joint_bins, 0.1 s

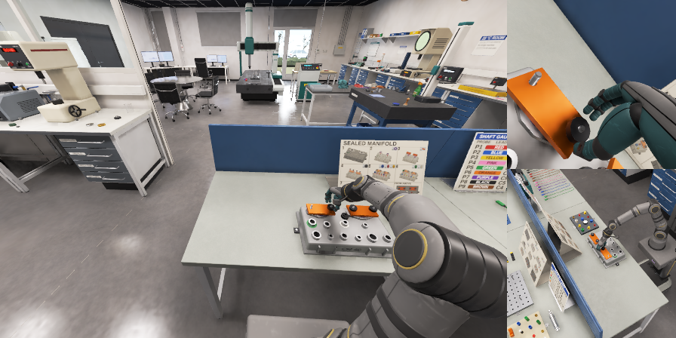R joints 53 21 34 101 14 30 -43, 528 -138 102, 0 -1 -100, 99 14 0, 36, tips 7 13 104, 20 62 106, 6 62 105. Torso joints 510. Base. Camera 27 162 638, 81 4 -59, 5 -100 0

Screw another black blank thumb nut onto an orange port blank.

128 128 128 128 128 128 128 119 130 128 128 128 128 128 128 128 128 128 128 128 128
